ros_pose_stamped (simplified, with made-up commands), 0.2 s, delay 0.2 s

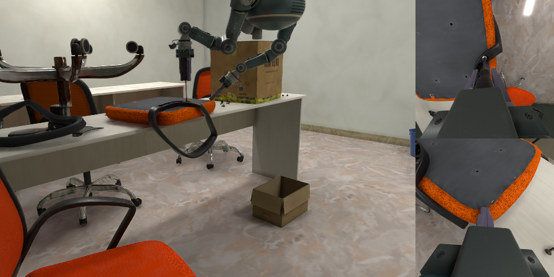R 305 131 832, 46 53 -71, 76 -65 0, 0. L 240 358 958, 0 0 -100, -97 -24 0, 30. Camera -1031 1351 1075, 72 -64 -25, -67 -74 -1
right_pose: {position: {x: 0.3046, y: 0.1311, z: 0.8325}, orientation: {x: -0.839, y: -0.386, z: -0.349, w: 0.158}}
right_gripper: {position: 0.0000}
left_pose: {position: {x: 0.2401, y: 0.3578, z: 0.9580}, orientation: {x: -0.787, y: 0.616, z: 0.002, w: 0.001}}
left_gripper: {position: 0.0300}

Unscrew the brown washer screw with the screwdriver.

right_pose: {position: {x: 0.3043, y: 0.1310, z: 0.8216}, orientation: {x: -0.843, y: -0.387, z: -0.341, w: 0.154}}
left_pose: {position: {x: 0.2394, y: 0.3630, z: 0.9578}, orientation: {x: -0.788, y: 0.615, z: 0.003, w: 0.002}}
left_gripper: {position: 0.0003}
